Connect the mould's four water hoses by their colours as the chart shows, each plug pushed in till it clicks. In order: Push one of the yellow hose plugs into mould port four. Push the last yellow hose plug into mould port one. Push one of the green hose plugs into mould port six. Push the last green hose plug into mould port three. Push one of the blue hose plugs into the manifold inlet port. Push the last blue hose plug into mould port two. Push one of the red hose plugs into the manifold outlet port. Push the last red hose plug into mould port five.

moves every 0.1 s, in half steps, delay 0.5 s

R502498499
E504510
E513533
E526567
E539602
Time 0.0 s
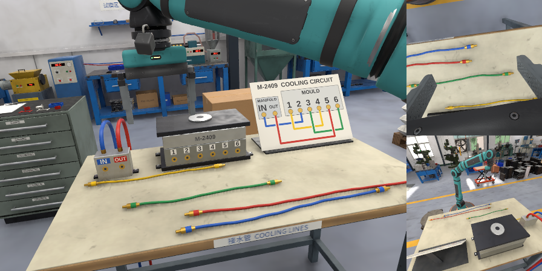C521 R478539378500600500404500473110

E549626
E553636
E550627
E540603
E526567
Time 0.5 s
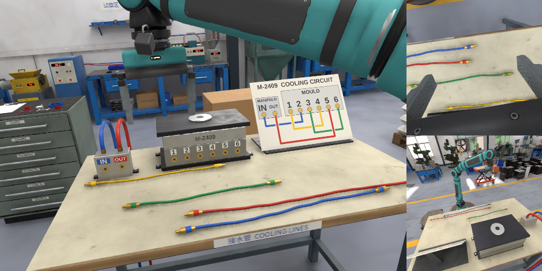C521 R478539378500600500404500473110

hold
hold
hold
hold
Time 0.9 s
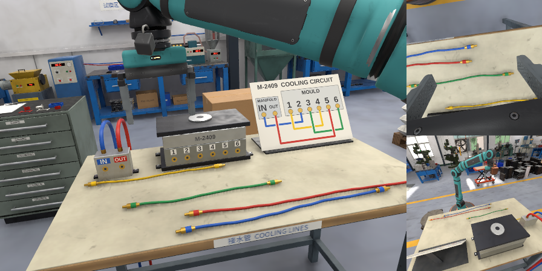C521 R478539378500600500404500473110

hold
hold
R504506514504506501497
R506516531508514502489
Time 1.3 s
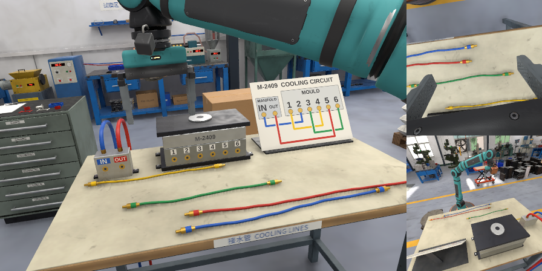C521 R478539378500600500404500473110

R510532561513524504500
R511546585520534503493
R514556603524540503500
R515564612526544502492
R517566615528546501500
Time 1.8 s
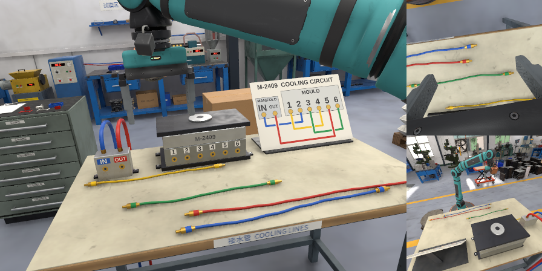C521 R478540378500600501403500474099

R518566617528548500492
R519564618530548498500
R518564617530546496493
R520564616529546494500
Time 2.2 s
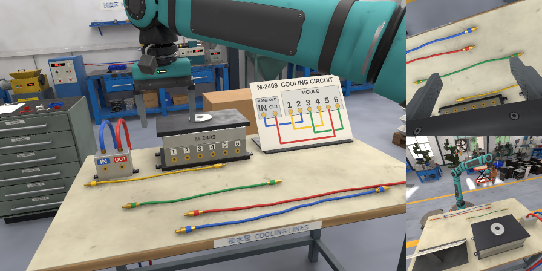C521 R480548393500599512400500494084

R520564616527546491492
R521564617526548489500
R522566617526548489492
R523564614527546487500
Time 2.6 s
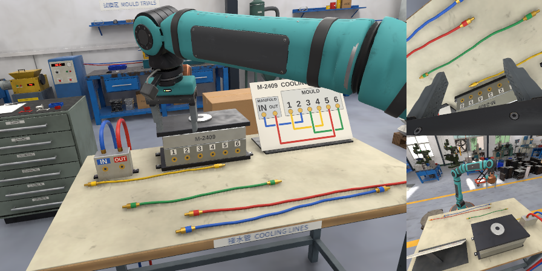C521 R482558409504597524401500517069

R524564613526546485492
R523562613525546483500
R522564612522548483493
R524564609521548482500
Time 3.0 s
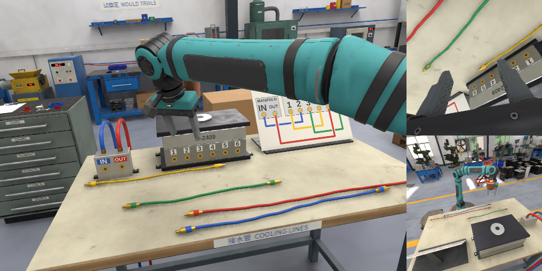C521 R484568428516593534409500541053

R527568606520548480495
R529576600519546479500
R534586590517546478497
R540600575514544476500
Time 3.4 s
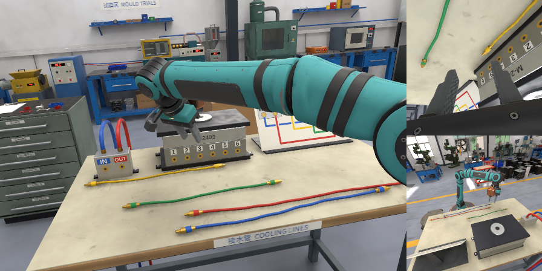C521 R488578445532586540422500562038

R543608560513542478500
R539598540509534482500
R532576522508524486500
R523544509503514493500
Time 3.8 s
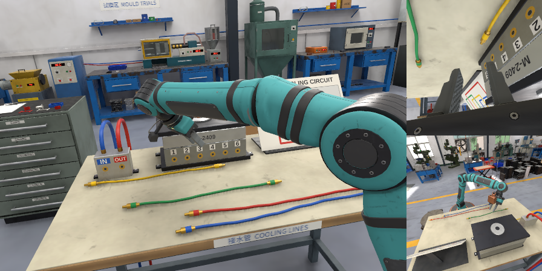C521 R492591463552577537442500582030

hold
hold
R503500499
hold
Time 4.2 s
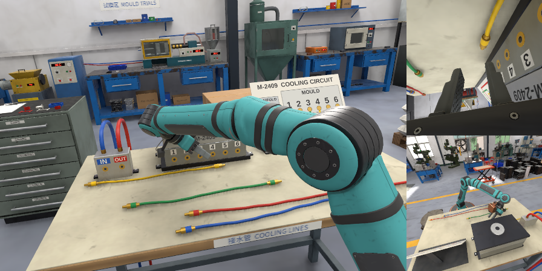C521 R498607472567568529460500592030

hold
hold
hold
R503496499
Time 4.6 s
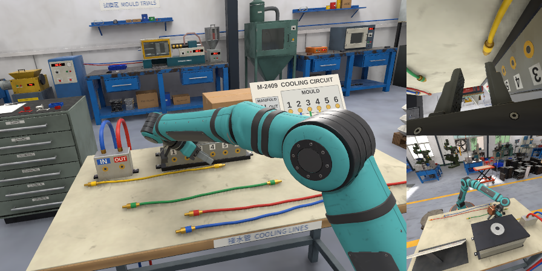C521 R499610472569567528462500593030

R503494497
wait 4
R514506508500500500514
R528520516500500500535
R545540527
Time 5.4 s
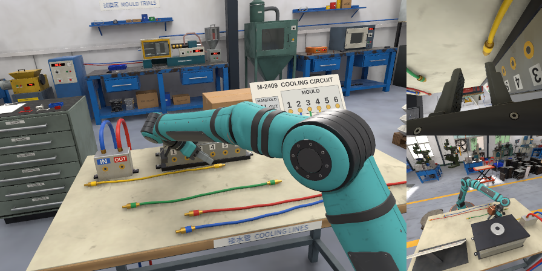C521 R499610472569567528462500593030

R555554533
R547556528
R534550518
R517532507
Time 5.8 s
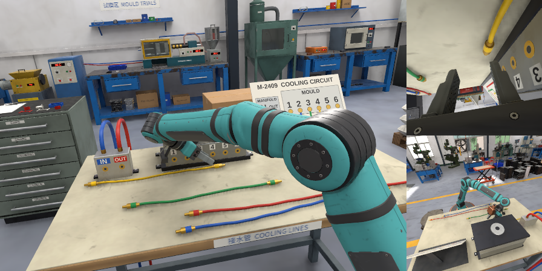C521 R500611473569567528462500593064

hold
hold
R503498499500500500460
R503498499500500500460
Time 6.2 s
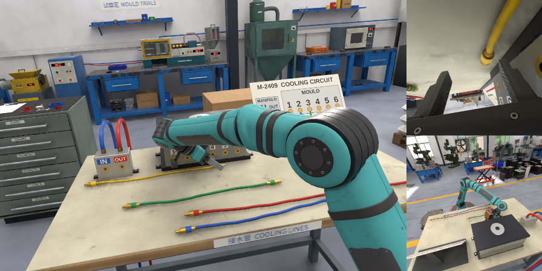C521 R507619477569567528462500593065

R503498499500500500460
R503498499500500500465
hold
hold
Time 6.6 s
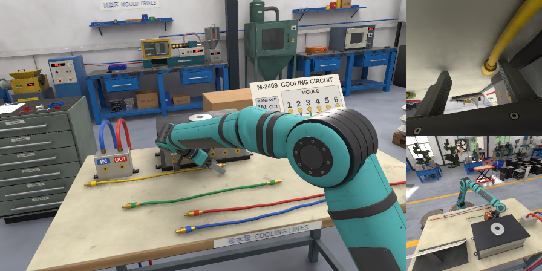C521 R508621478569567528462500593065

hold
hold
R503480499502494501500
R502464501502486501500
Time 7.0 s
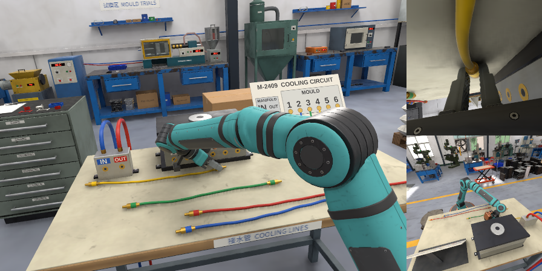C521 R508622478569567528462500593014

R501444498502472501500
R501436498500460500500
R501440498500452500500
R501452498500448500500
R499464497500446500500
R498472496502446501500
R498480496502446501500
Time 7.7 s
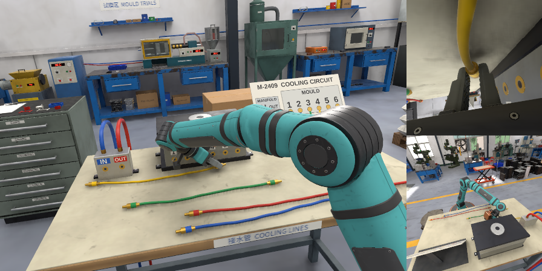C521 R508618478567567532457500590014

R499486496500446503500
R499490496499446501500
R498494494498446501500
R496496493501446502500
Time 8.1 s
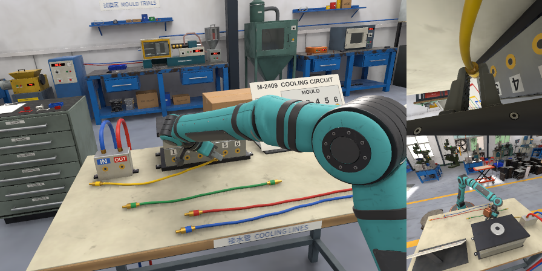C521 R508610478557567548435500576014

R496498493501446502500
R497500493501446502500
R497500493501446502500
R496502493501446502500
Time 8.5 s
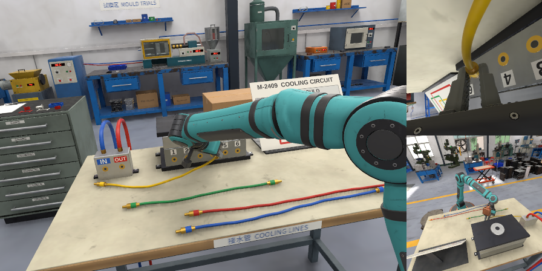C521 R507608477541567562416500555014

R495504495500446502500
R494510499500446500500
R492514505500450500500
R494516520500462500500
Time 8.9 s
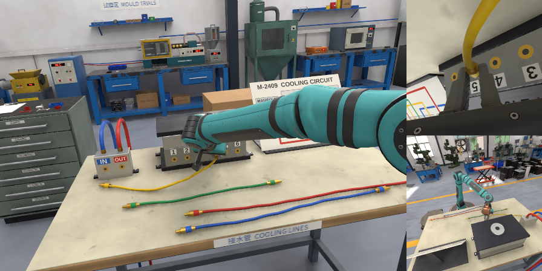C521 R506608477519567572403500525014

R494514532500474502500
R496510530
hold
hold
